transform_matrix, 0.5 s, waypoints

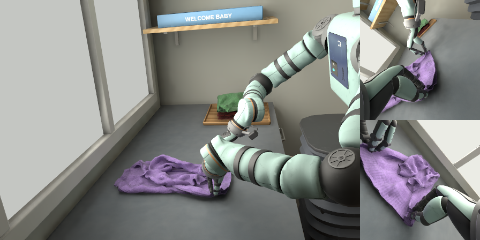R 433 3 800, 0 0 -100, 100 9 0, 0, tips 12 26 104, 17 37 104, 6 38 105. L 438 179 811, 5 -13 -99, -35 93 -14, 0, tips 12 -30 105, 17 -42 105, 4 -41 107. Base. Camera 339 958 1290, 21 -92 -32, -98 -20 -9
right matrix: -0.092 0.996 0.003 0.433 0.996 0.092 0.003 0.003 0.003 0.004 -1.000 0.800; gripper: 0.000; thumb: 0.012 0.026 0.104; index: 0.017 0.037 0.104; middle: 0.006 0.038 0.105
left matrix: -0.936 -0.349 0.049 0.438 -0.353 0.927 -0.127 0.179 -0.001 -0.136 -0.991 0.811; gripper: 0.000; thumb: 0.012 -0.030 0.105; index: 0.017 -0.042 0.105; middle: 0.004 -0.041 0.107
base: 0.000 0.000 0.000

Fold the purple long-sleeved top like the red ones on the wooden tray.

right matrix: -0.091 0.996 0.004 0.429 0.996 0.091 0.003 0.002 0.003 0.004 -1.000 0.803; thumb: 0.014 0.047 0.097; index: 0.016 0.025 0.098; middle: 0.004 0.031 0.101
left matrix: -0.882 -0.467 0.054 0.427 -0.471 0.877 -0.094 0.170 -0.004 -0.108 -0.994 0.820; thumb: 0.015 -0.054 0.096; index: 0.016 -0.027 0.099; middle: 0.004 -0.032 0.101
